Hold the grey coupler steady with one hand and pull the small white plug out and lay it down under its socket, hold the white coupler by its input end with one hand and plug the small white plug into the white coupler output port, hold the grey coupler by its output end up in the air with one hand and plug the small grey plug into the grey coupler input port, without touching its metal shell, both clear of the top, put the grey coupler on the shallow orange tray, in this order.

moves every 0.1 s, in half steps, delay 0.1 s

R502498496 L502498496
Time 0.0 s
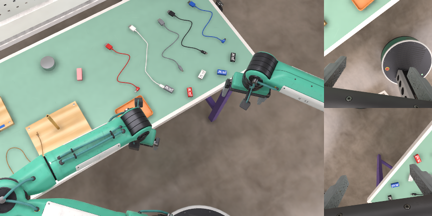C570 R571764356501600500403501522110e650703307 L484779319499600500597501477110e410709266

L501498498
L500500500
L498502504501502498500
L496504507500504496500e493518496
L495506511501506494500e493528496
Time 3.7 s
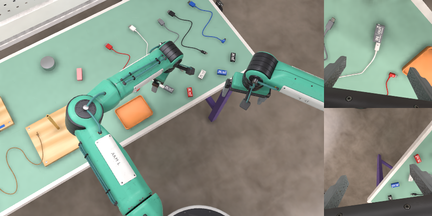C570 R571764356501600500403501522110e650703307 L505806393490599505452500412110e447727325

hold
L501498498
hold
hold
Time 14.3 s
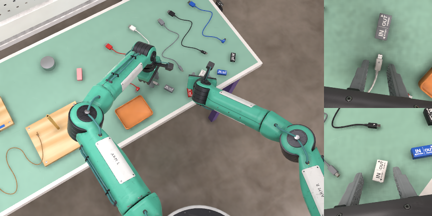C570 R547825406510573568599499487053e608750312 L499826397520598490454500411033e446740324

L502500496
L501498498
hold
R501498498502500501460 L501496498500500500467
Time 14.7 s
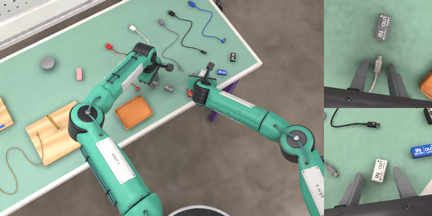C570 R547826406509573568599499487053e608750311 L499826396520598490454500411033e447741324

R502498496502500501460
R502496496500500500460
R502496496500500500475
hold
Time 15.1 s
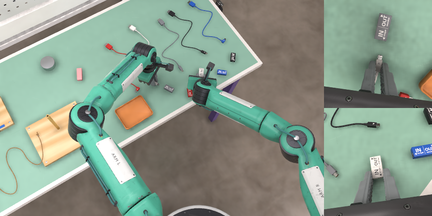C570 R547826406509573568599499487019e608750311 L499826396520598490454500411010e447741324

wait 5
R504496497
hold
hold
hold
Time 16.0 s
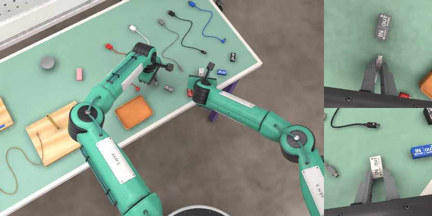C570 R547826406509573568599499487019e608750311 L499826396520598490454500411010e447741324

R502496496500500500510
R502496496500500500509
hold
hold
R502498501
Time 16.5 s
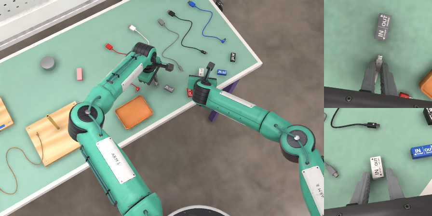C570 R547826406509573568599499487028e608750311 L499826396520598490454500411010e447741324

R504498506
R504498506
hold
hold
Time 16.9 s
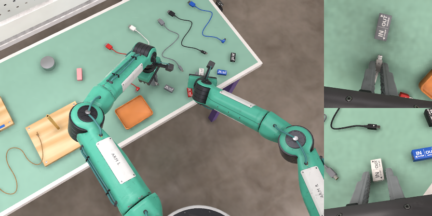C570 R548826407509573568599499487028e607751311 L499826397520598490454500411010e447741324

R502498496500500500472
hold
hold
hold
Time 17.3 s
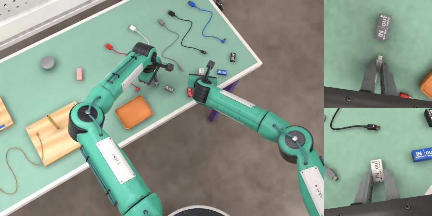C570 R548826407509573568599499487019e607751311 L499826396520598490454500411010e447741324

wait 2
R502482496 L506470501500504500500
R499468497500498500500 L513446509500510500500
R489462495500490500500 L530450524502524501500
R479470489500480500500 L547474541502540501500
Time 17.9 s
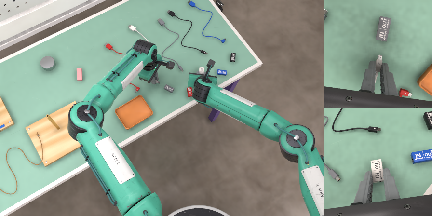C570 R547823407509573568599499488019e608749312 L500821398520598490452500413010e447739325

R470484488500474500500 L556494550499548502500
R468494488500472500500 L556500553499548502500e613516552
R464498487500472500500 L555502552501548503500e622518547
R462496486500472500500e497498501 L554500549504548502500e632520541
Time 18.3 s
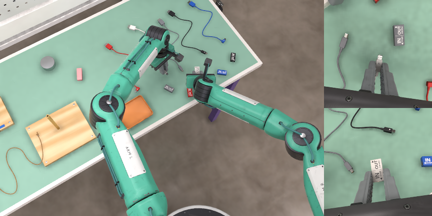C570 R542820406500573568600499502019e611746312 L509818406516597484430500429010e465741334

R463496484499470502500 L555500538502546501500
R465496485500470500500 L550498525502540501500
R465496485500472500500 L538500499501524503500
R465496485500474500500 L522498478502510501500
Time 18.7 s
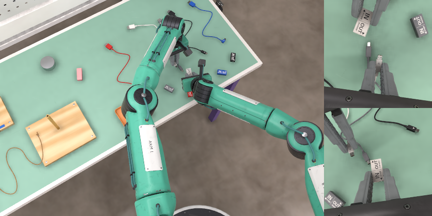C570 R534820403484573566597499525019e612745313 L522820417510597480409501459010e488744341

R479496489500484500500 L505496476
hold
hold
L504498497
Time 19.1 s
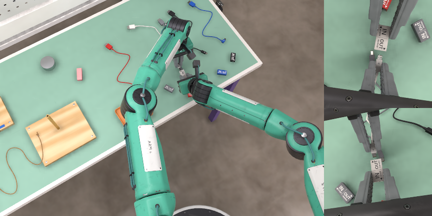C570 R528819401476573563593498537019e612746313 L524820414509598480407501464010e485743340

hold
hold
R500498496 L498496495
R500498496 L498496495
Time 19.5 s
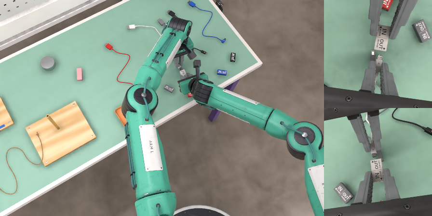C570 R529820401476573563593499537019e612746313 L525820414508598480407501463010e486743341

hold
hold
hold
L502496492504500502500
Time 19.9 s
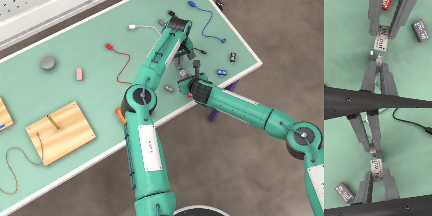C570 R529820401476573563593499537019e611746313 L524820414508598480407501463010e485743340

L504494488505500503500
L502492487508500502500
L504494488509498500500
L502496492
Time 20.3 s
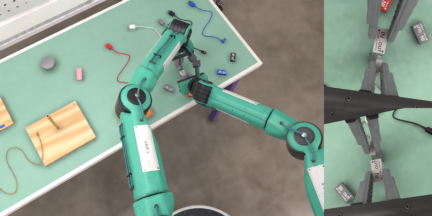C570 R529820401476573563593499537019e612746313 L524819412507599485407501463010e481742340

hold
R502498496 L502496496
hold
hold
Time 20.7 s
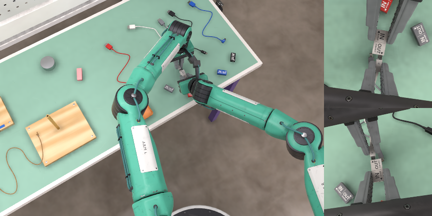C570 R529820401476573563593499537019e612746313 L525819412507599486407502463010e479741339

L502496496499502502500
L504496497499504502500
L504496497
hold
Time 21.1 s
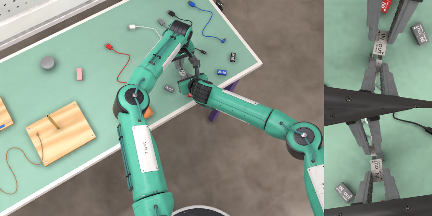C570 R529820401476573563593499537019e612746313 L525819412506599485407501464010e479741339

L499496497
hold
hold
hold
L501498494502500501500
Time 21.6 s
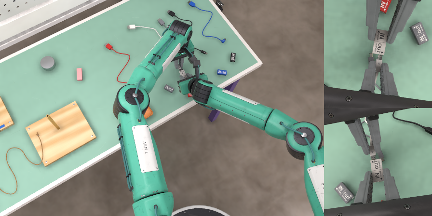C570 R529820401476573563593499537019e612746313 L525819412507599485407501464010e479741339

L503498490
L504496488500500500500
L507498486496500498500
L509498482
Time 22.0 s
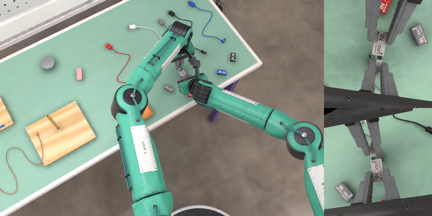C570 R529820401476574563593499537019e612746313 L525819411506599486407501464010e478741339

L511500479
R501496503502500501500 L512498475
L512498477494502499500
R502496505 L510500480490500497500
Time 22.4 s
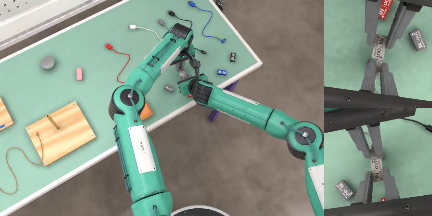C570 R529820400476574563593499537019e612746313 L525819409506599486407501464010e476740338

L511500483487500496500
L509500487485502495500
L506498492491502496500
L503496499500500500500
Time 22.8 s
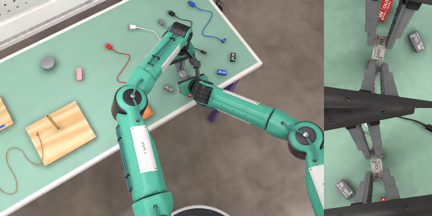C570 R529820400476575562593499538019e613745313 L526819409508598481407501464010e478742339

L498494504507500504500
L496494507509500504500e509494504
L497496505e513492504
Le515500505
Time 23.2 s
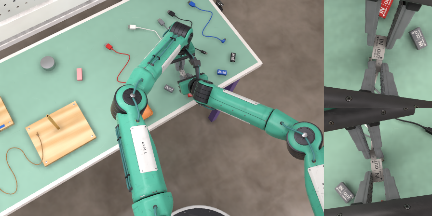C570 R529820401475573564593499537019e612746313 L525819410507599485407501464010e478741339

hold
hold
L499498497
L501498494502500501523
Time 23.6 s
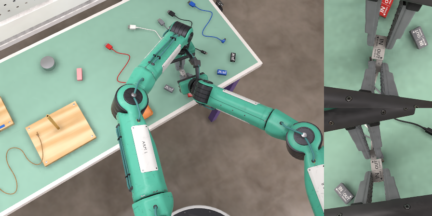C570 R529820402475573564593499537019e612746313 L525819410507599485407501464010e478740339

hold
hold
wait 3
L502494496
L501486498
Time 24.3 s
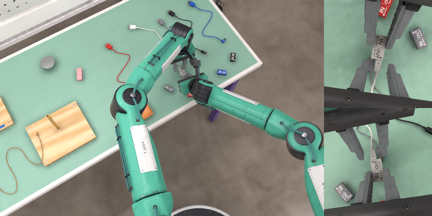C570 R529820401476573563593499537019e612746313 L525819410506599485407501464033e478740339

R506498496500504500500 L500476500
R533498496497522501500 L498472499
R564500496494542499500 L499472497
R580502497494552499500 L500470500
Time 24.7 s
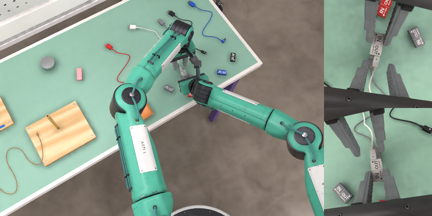C570 R531820401480574564595499531019e612746313 L525815410506599486407501464033e477738339

R580504495494554499500 L500470500
R576508495494552499500 L500470500
R565512495492546498500 L500472500
R540520495495528497500 L500472500
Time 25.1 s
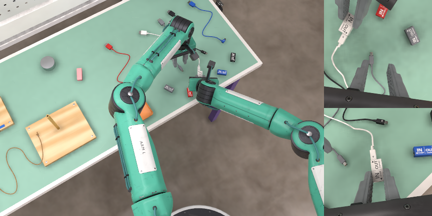C570 R547821401504577564600500494019e615745313 L525810411506599486407501464033e476736339

R517524497499512497500 L500472500
R504516497
R502506496 L502492496
hold
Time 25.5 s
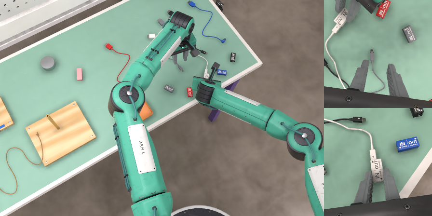C570 R552826401513578561598498481019e613748312 L525805412506599486407501464033e476734339

R502498496500500500525
hold
hold
hold
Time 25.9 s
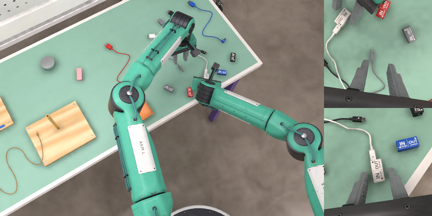C570 R552826401513578561598498481044e613748312 L525805412506599486407501464033e476734339

hold
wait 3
R503498499 L503498499
hold
hold
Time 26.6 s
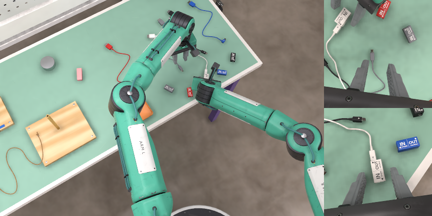C570 R552826401513578561598498481044e613748312 L525805412506599486407501464033e477734339

R502496496
hold
hold
R502498496e503518495 L502496496
Re508536493
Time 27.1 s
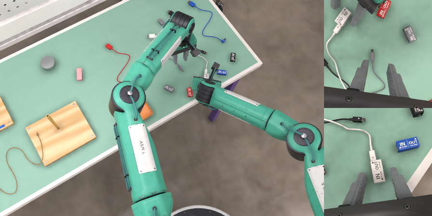C570 R552826401513578561598498481044e613748312 L525805412506599486407501464033e477734339

Re509548491
R505498498e505552489 Le512498504
Re503554486
R502496496e500542487 L501496498502494501500
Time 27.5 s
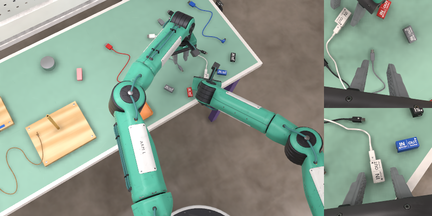C570 R552826401513578561598498481044e615756311 L525805412506599486407501464033e477734339

R502484492e504512496 L502496501500474504500
R501468489e509486504 L501494507499452506500
R497460487502496501500 L502492510501442507500
R492462480501494503500 L502492510500440509500
